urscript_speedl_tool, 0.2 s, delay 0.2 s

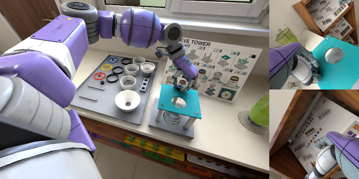R 331 408 -212, 61 0 79, 79 0 -61, 96, tips 15 -12 123, 21 106 124, 4 106 125, -13 107 122. L 203 336 334, -1 100 0, -83 -1 55, 18, tips 16 -28 124, 24 -59 125, 6 -63 125, -10 -42 57. Base. Head 50 46. Camera 502, 0 72 69, 100 0 0

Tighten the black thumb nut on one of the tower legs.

speedl(in_tool([0.000, 0.000, 0.000, 0.00, 0.00, 0.00]), a=5) # right
rq_move(0) # right
set_thumb([0.000, 0.000, 0.000]) # right
set_index([0.000, 0.000, 0.000]) # right
set_middle([0.000, 0.000, 0.000]) # right
set_ring([0.000, 0.000, 0.000]) # right
speedl(in_tool([0.002, -0.003, -0.002, 0.02, 0.01, 2.03]), a=5) # left
rq_move(247) # left
set_thumb([0.000, 0.000, 0.000]) # left
set_index([0.000, 0.000, 0.000]) # left
set_middle([0.000, 0.000, 0.000]) # left
set_ring([0.000, 0.000, 0.000]) # left
set_base([0.000, 0.000, 0.00])
set_head([0.00, 0.00])
